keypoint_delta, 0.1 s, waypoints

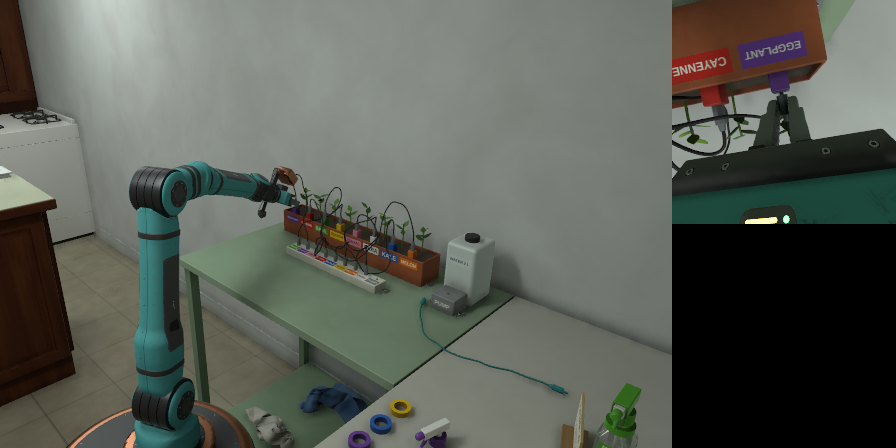R -152 686 1928, 55 49 68, -78 0 63, 12. Base. Camera 816, 0 37 93, 100 -1 0

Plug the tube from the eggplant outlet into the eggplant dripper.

R503512503488508504507508489 B501500500
